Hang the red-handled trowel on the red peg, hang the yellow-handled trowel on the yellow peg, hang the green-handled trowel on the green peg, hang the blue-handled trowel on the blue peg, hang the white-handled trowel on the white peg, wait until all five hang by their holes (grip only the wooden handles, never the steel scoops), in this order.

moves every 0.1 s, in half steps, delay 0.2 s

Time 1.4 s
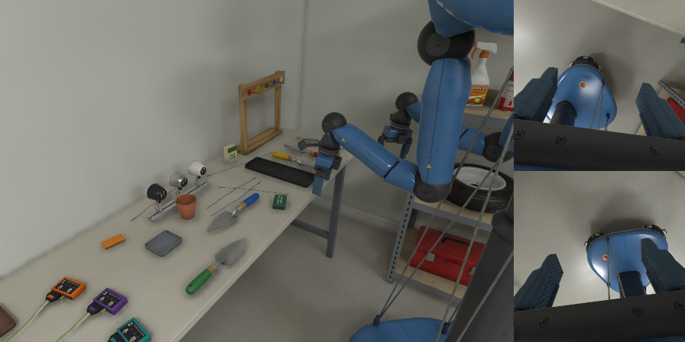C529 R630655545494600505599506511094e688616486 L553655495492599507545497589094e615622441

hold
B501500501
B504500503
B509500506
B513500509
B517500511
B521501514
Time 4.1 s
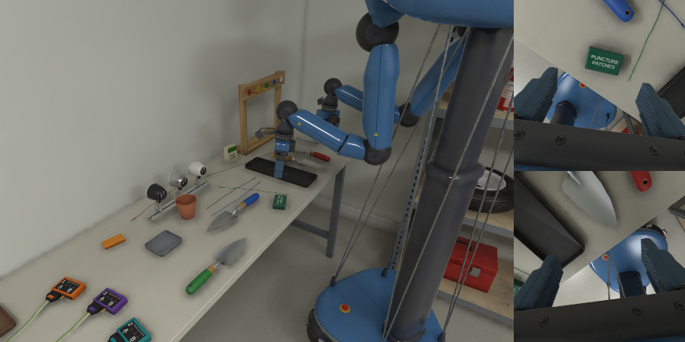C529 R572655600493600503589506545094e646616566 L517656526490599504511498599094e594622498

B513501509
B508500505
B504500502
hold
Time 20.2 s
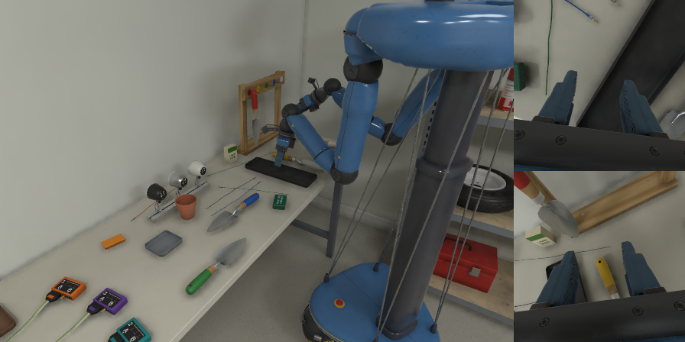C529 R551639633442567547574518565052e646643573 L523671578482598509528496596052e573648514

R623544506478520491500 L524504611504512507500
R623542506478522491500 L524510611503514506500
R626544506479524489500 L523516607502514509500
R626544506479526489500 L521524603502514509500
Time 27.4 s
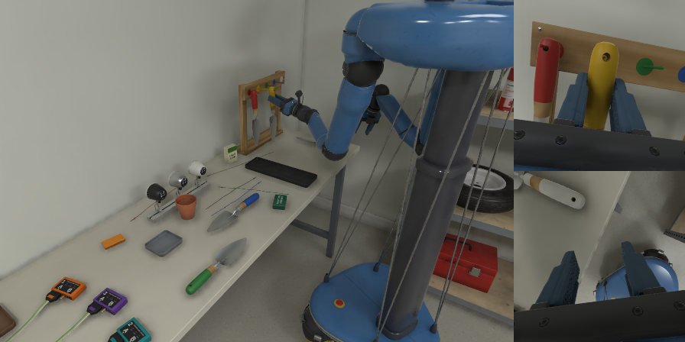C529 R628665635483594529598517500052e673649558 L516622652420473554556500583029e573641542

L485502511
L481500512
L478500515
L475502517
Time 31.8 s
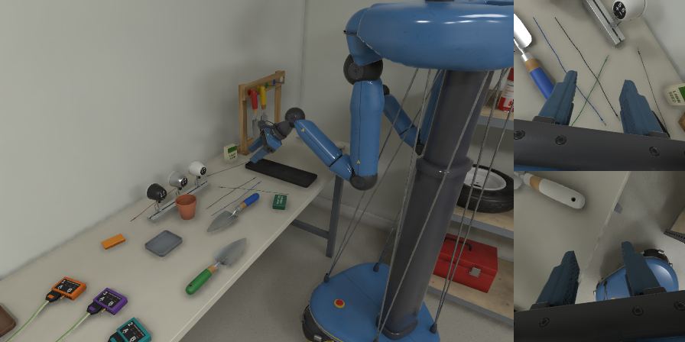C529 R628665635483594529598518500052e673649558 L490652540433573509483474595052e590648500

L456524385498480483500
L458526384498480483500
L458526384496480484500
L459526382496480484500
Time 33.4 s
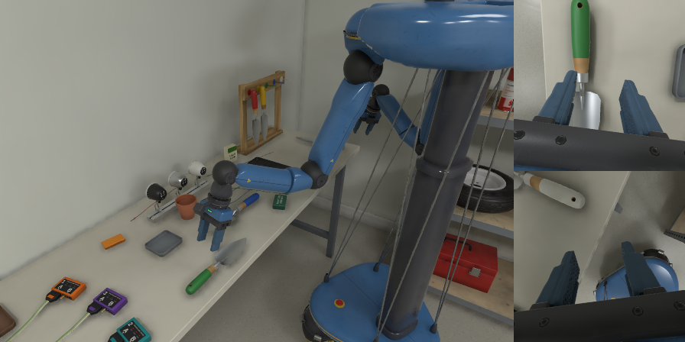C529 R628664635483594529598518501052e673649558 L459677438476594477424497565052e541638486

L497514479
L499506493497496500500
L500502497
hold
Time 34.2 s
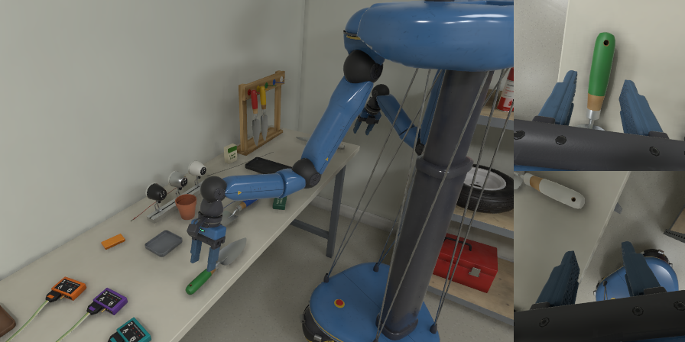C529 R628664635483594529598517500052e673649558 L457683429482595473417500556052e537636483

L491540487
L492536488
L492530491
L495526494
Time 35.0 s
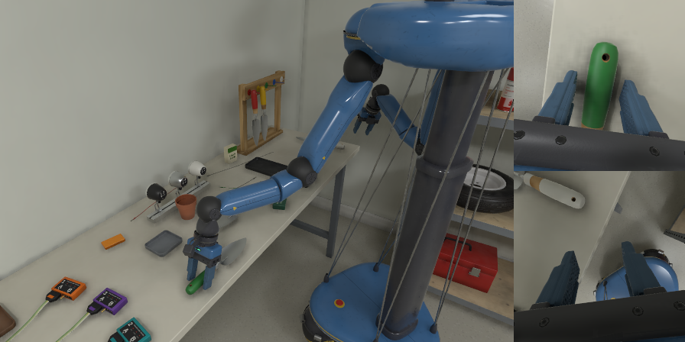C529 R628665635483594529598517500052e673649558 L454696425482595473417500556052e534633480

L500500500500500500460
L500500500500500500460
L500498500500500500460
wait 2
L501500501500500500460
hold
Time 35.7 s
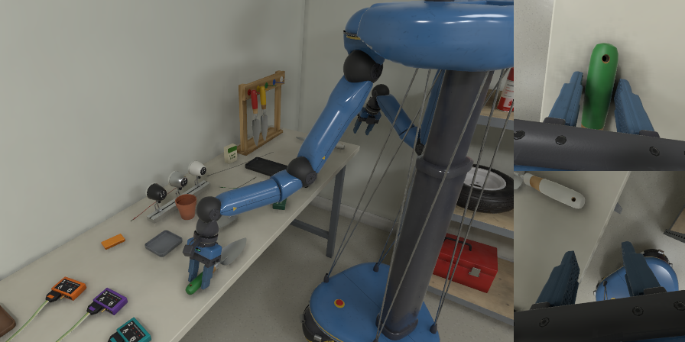C529 R628665635483594529598517500052e673649558 L454696425482595473417500556029e534633480

hold
L500500500
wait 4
L500494500
L500486503
L504470516501502501500
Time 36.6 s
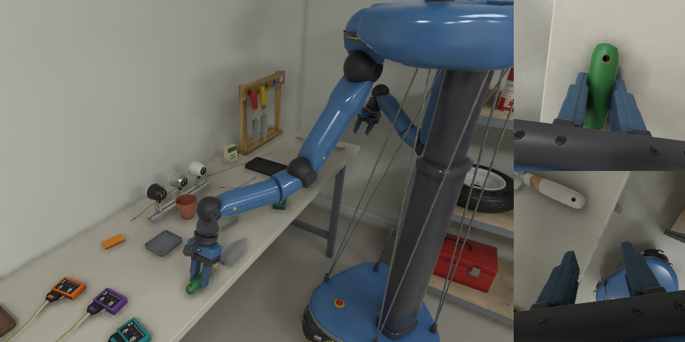C529 R628665635483594529598517500052e673649558 L454696425482594473417500556029e534633481

L509454533
L516444559503508503500
L521442579504514507500
L526446593505520509500
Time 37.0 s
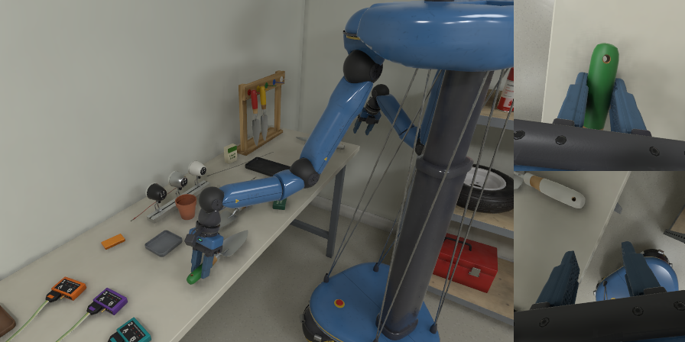C529 R627664635483594529598517500052e673649558 L456687433479594474419498558029e539637485

L527452603507524510500
L530456609507524513500
L532456612505522514500
L534458613504522513500
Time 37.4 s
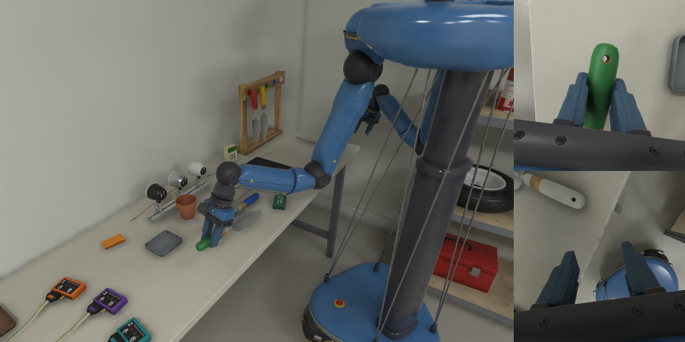C529 R628665635483594529598517500052e673649558 L461677452469593481428491569029e548642492

L532462615504522513500
L534464613505520514500
L535464615505520514500
L535466615504520513500
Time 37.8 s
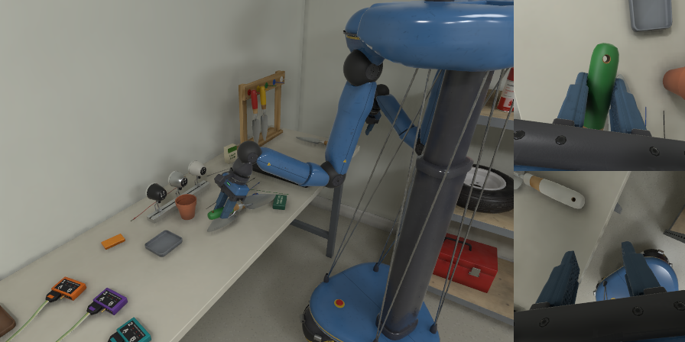C529 R628665635483594529598517500052e673649558 L469667480455588490444481580029e567648503

L535468615504518513500
L537468613502518514500
L537470613502518514500
L537470613504518516500
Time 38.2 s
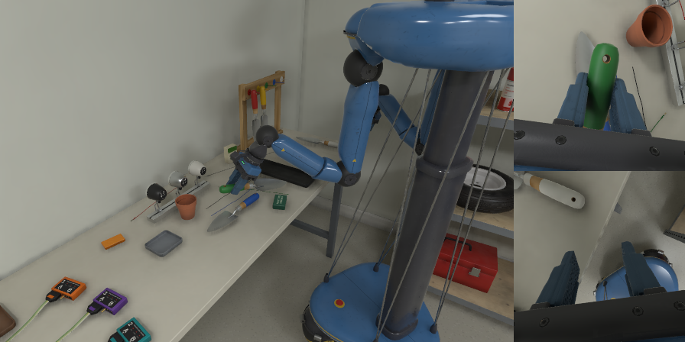C529 R628665635483594529598517500052e673649558 L477659505444583497458475587029e580649506

L537470613504518516500
L538470612502518514500
L539472613502516514500
L539472613502516514500
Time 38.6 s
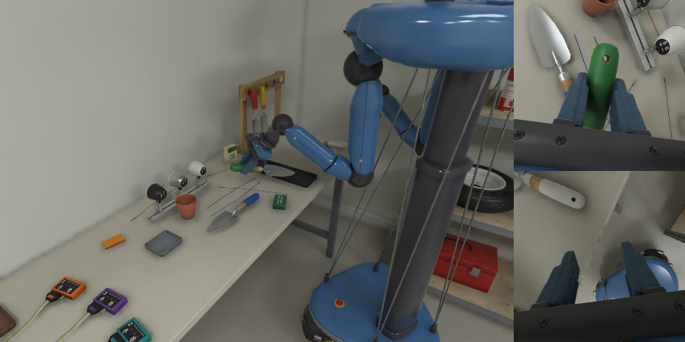C529 R628665635483594529598517500052e673649558 L486653530435576506473470591029e589648502

L539472613502516517500
L539472613502516517500
L539474613501516516500
L539474616502516517500
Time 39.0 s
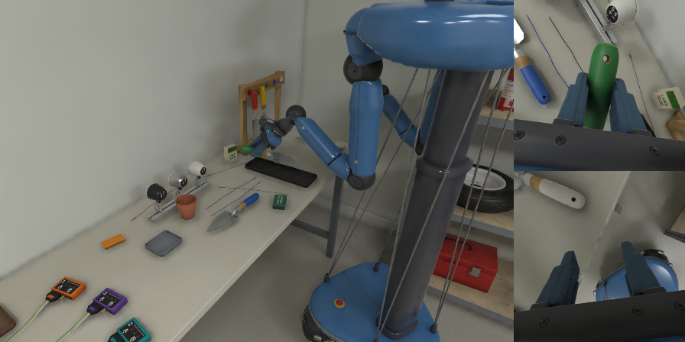C529 R628665635483594529598517500052e673649558 L494647552428568513486467593029e588648498

L542474616501516518500
L542472616501516518500
L544472615501516518500
L544474615501514521500
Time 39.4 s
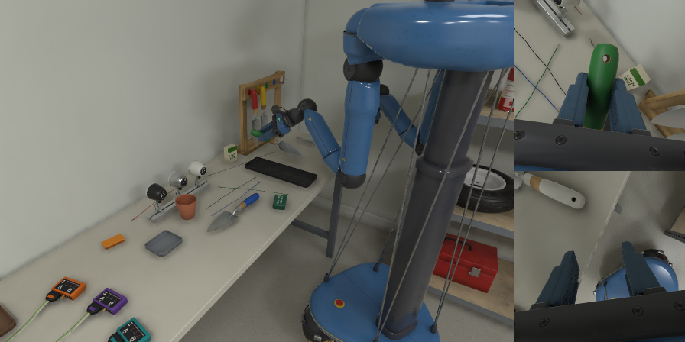C529 R628665635483594529598517500052e673649558 L504641580420556523503466594029e579649504

L542474613501514521500
L544472615499516523500
L545472616500516524500
L545474616502516526500
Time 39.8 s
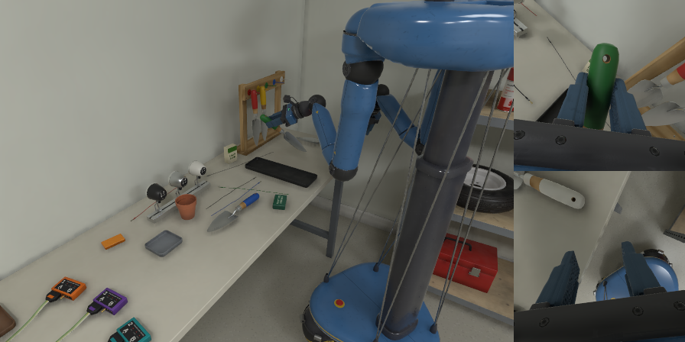C529 R628665635483594529598517500052e673649558 L513635606414541531519469593029e576648518

L545472616500516527500
L545472614500514530500
L545472616500514533500
L545472616499516537500
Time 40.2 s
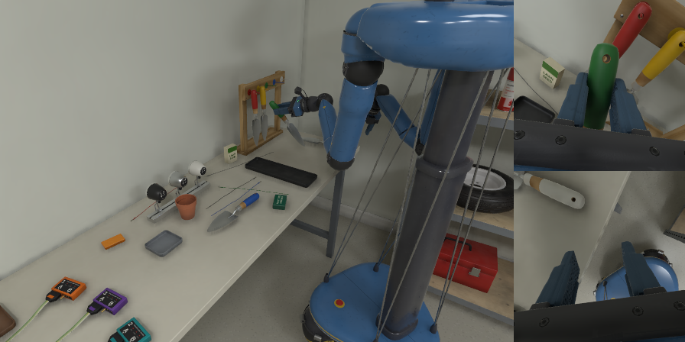C529 R628665635483594529598517500052e673649558 L522630629412525540533474591029e577645529

L544472615498516540500
L538474609500516544500
L530474600500514544500
L518480579500512535500
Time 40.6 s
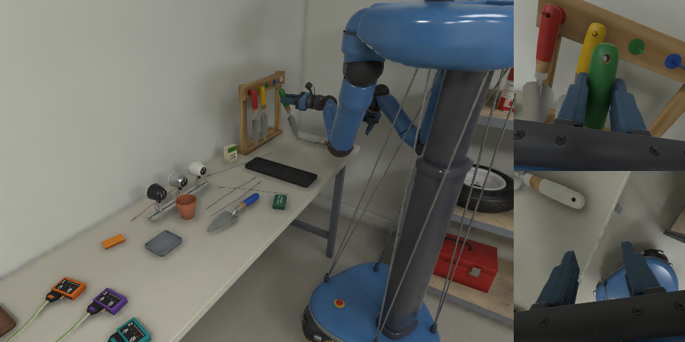C529 R628665635483594529598517500052e673649558 L533623657413494550550489586029e580638549

L508488556500508527500
L497494530501504516500
L492496512
hold
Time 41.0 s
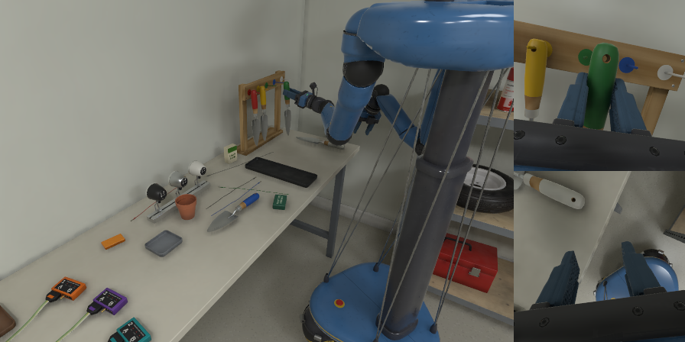C529 R628665635483594529598517500052e673649558 L535620671420476555556500583029e580632558

hold
hold
hold
L493500495
L485502489
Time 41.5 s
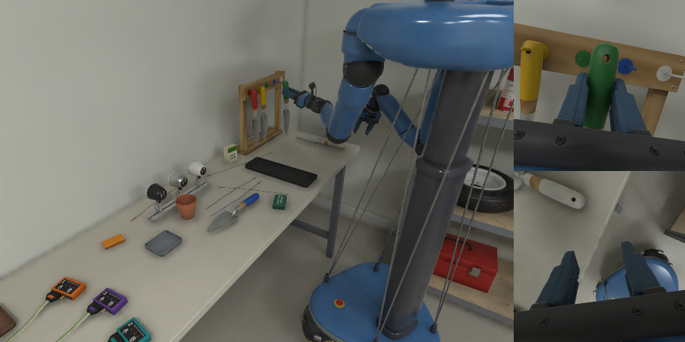C529 R628665635483594529598517500052e673649558 L535620671420476555556500583029e580632559

L479504484501502501500
L478506482
L479504486
L483504491
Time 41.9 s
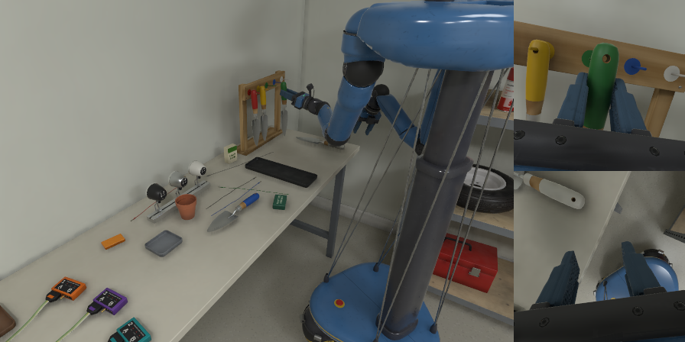C529 R628665635483594529598517500052e673649558 L530621668420476555557500582029e578634556

L487502498
L489500502
L488500505
L490500507
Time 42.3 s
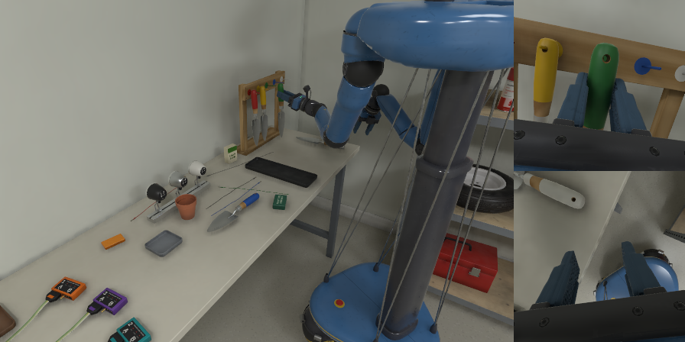C529 R628665635483594529598517500052e673649558 L527622667420476555557500582029e577634555

L488500508
L487500509
L481500512
L477500516
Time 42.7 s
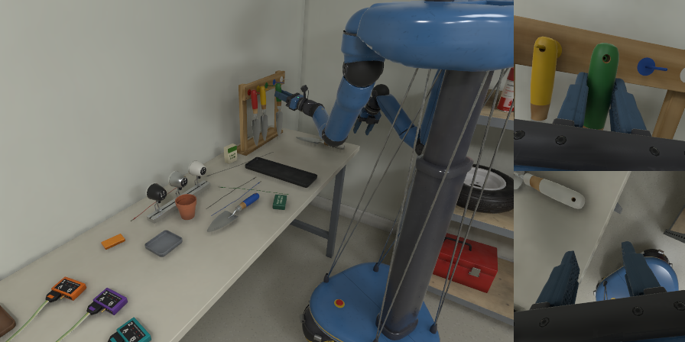C529 R628665635483594529598517500052e673649558 L524622669420476555557500582029e576633557

L475502517
L475502517
L475502515
L481500512
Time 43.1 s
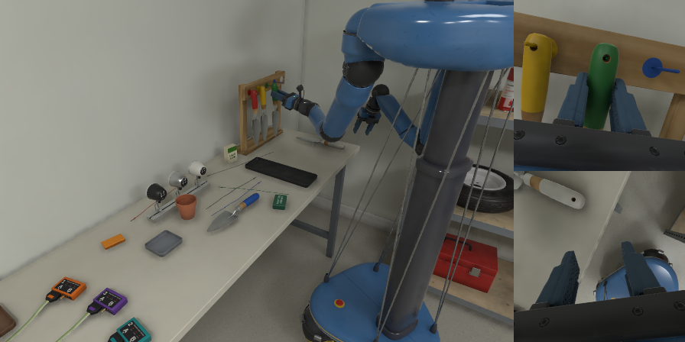C529 R628665635483594529598517500052e673649558 L519623673420476555557500582029e573629561

L490500507
L497498503
hold
hold
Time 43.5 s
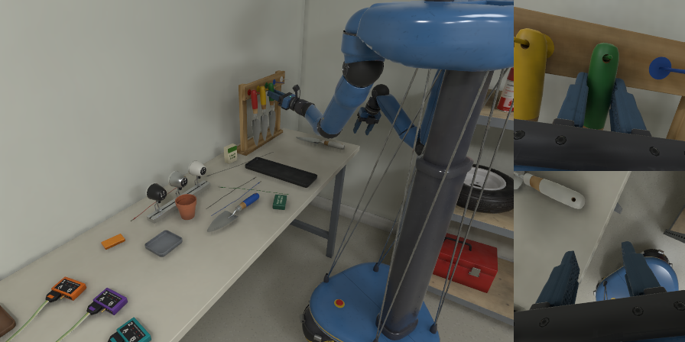C529 R628665635483594529598517500052e673649558 L516623675420476555557500582029e572627564

hold
hold
L500500500500500500523
hold
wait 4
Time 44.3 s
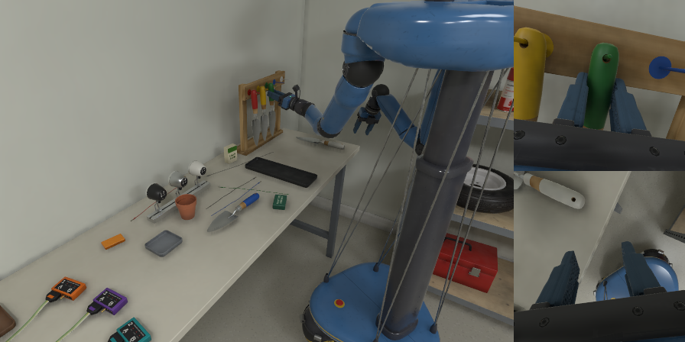C529 R628665635483594529598517500052e673649558 L516624675420476555557500582031e572627564

hold
hold
L504500496
L509500492
L522500480501502499500
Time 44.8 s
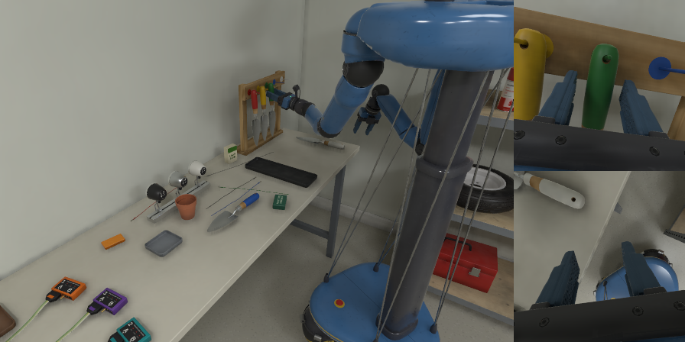C529 R628665635483594529598517500052e673649558 L516623675420476555557500582052e572628563

L541502462506502495500
L550510443512500483500
L547516424521500467500
L535524414534500452500
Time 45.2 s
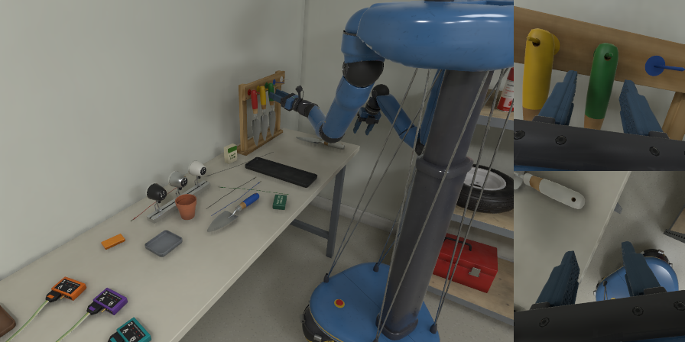C529 R628665635483594529598517500052e673649558 L523624669420477555558495581052e576634555

L521532407546498438500
L505536405552494433500
L493540401555488430500
L483544399555482430500
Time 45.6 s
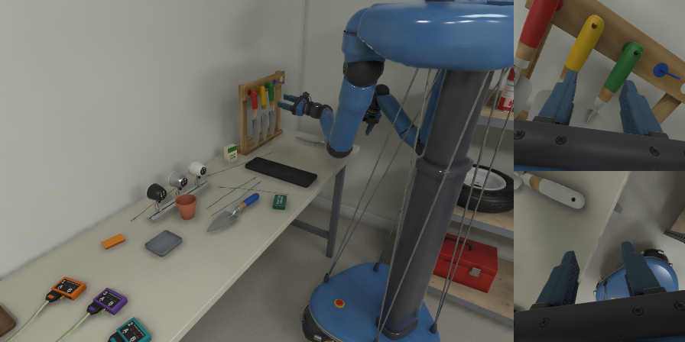C529 R628665635483594529598518500052e673649558 L530630649414496551547451574052e579643538

L474546396555476433500
L469546393556472437500
L463546390555466438500
L458548387553462440500
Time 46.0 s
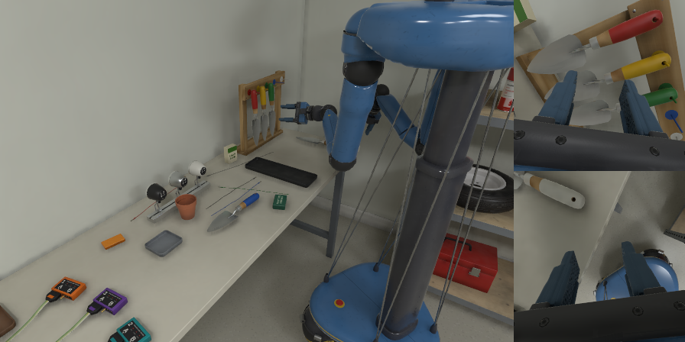C529 R628665635483594529598518500052e673649558 L526640627412521543501411546052e578647522

L455548386552458444500
L454546388550454448500
L453544391549450450500
L453544391547446454500
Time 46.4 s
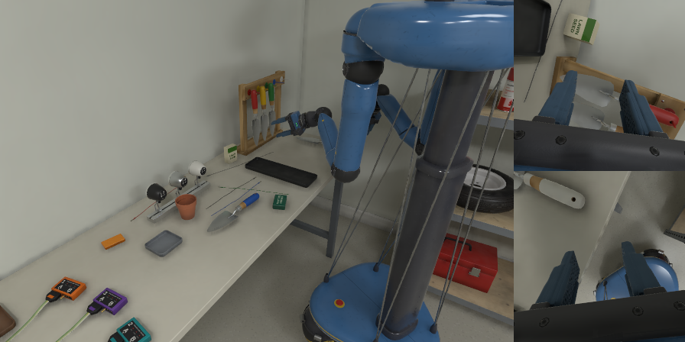C529 R628665635483594529598518501052e673649558 L517650602416545531453412501052e578649506

L455544389546442455500
L456544391543438458500
L459542394541434462500
L459540396540430463500
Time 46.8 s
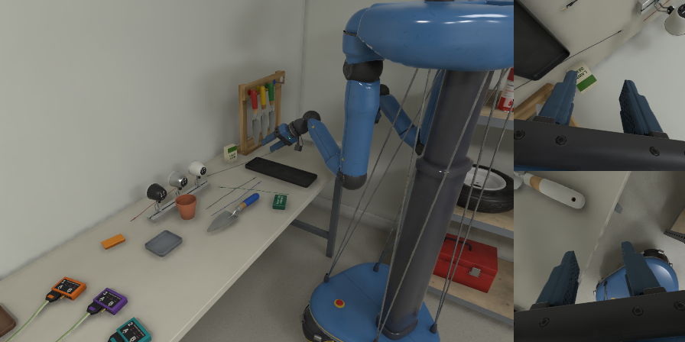C529 R628665635483594529598518501052e673649558 L506660577426565518437442448052e583648498

L461538402537428466500
L467536408532424470500
L471536415528420471500
L476536427525418474500
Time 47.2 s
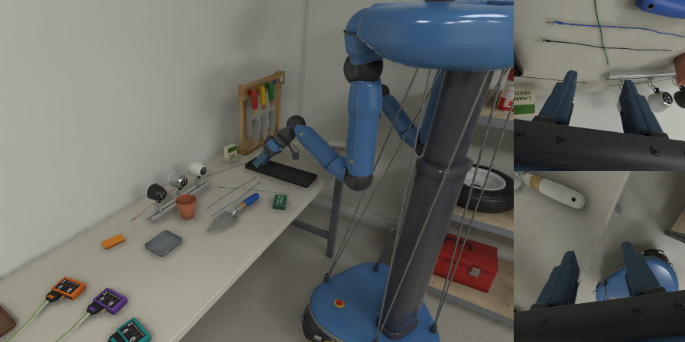C529 R628664635483594529598518500052e673649558 L499668557439579506460475412052e586648498

L480532437521414478500
L488530449516414482500
L494526464513416485500
L499520479509424489500
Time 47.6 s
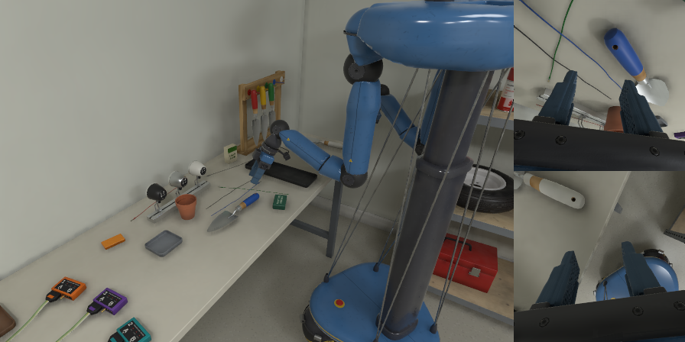C529 R628664635483594529598518500052e673649558 L493677539460591488528499404052e579649505

L502512487505438493500
L503508494502458496500
L501504499501476499500
hold
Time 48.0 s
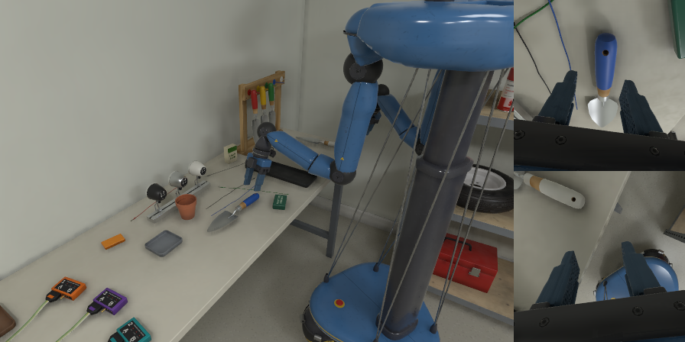C529 R628665635483594529598517500052e673649558 L493681534477594476572501431052e572648509

L500500500500498500500
hold
hold
L499512496
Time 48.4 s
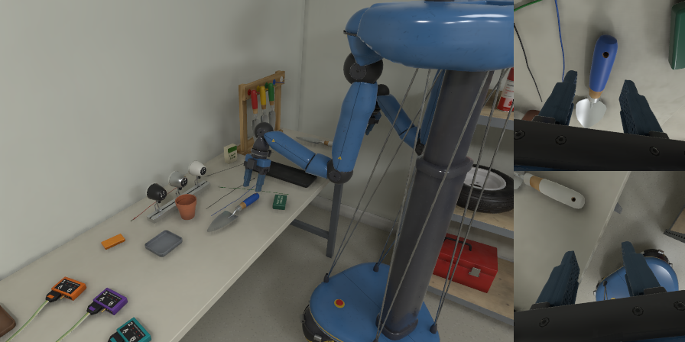C529 R628665635483594529598517500052e673649558 L493682534479595475577500437052e571648510

L499524493
L496536490
L493542490
L493538490
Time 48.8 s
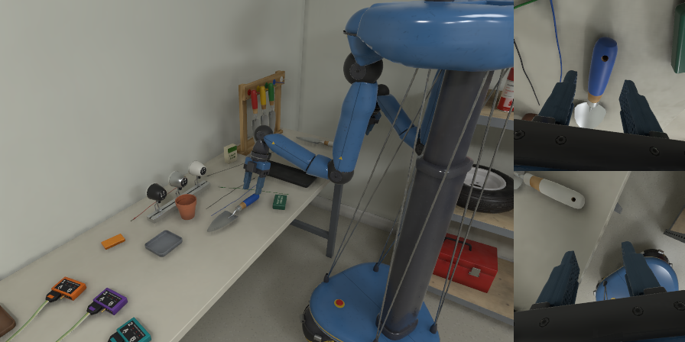C529 R628665635483594529598517500052e673649558 L492687533479595475577500437052e573648509

L495530491
L496524493
L497520494500500500500
L497510497
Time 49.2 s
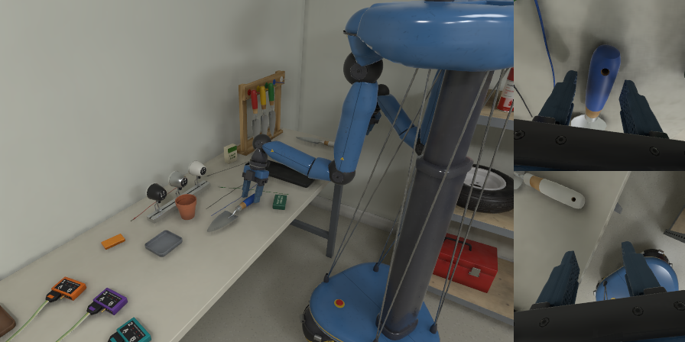C529 R628665635483594529598517500052e673649558 L491694531479595475577500437052e573648508

L499502499
hold
L500500500500500500460
L500498500500500500460
L500498500500500500460
hold
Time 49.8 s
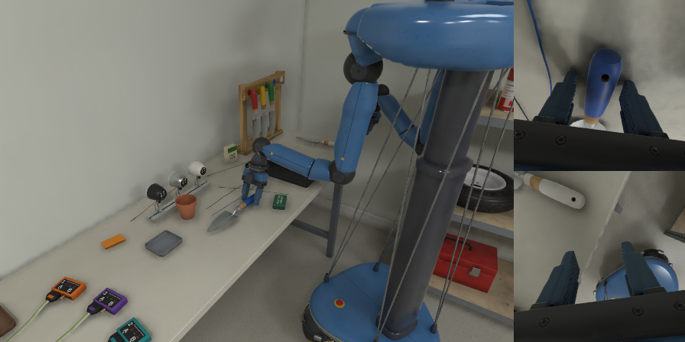C529 R628665635483594529598517500052e673649558 L491696531479595475577500437052e573648508

hold
L500500500500500500462
hold
hold
